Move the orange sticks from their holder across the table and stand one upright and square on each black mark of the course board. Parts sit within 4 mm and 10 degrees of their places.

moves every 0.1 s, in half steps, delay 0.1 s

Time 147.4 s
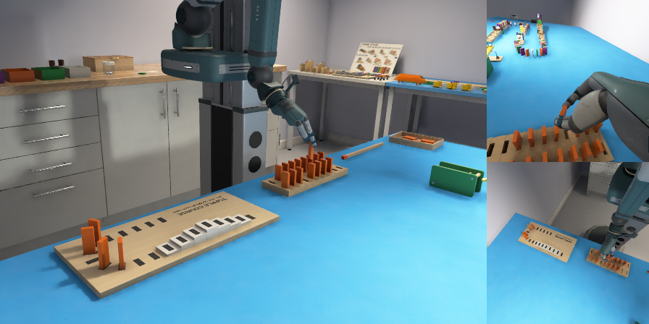C518 R543578521553585505512499401010t515528625i515562626m507544568e506448548

R416500429500528500500
R414500430500528500500
R415500432498526501500
R414500430498526501500
R416500429500526500500
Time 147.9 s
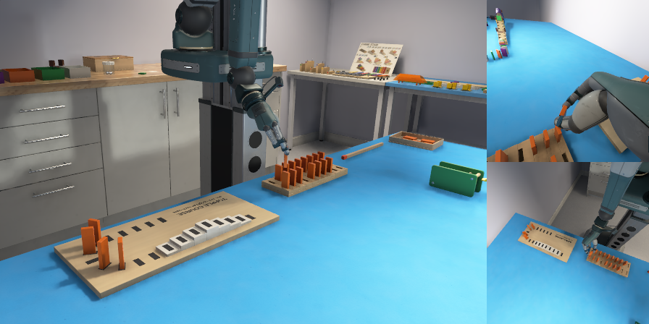C518 R522578502553584492488498401010t515528625i515562626m507544568e493448539

R418500428500526500500
R417500426498524501500
R417500426499524503500
R418500428501522502500
R418498428500522500500
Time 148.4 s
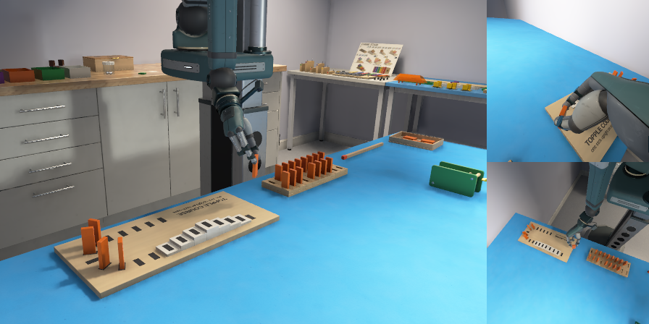C518 R501579483550585481467499406010t515528625i515562626m507544568e479449533

R416498429498522501500
R416500429498520501500
R418500428498520501500
R418498428500518500500
R416498429501518502500
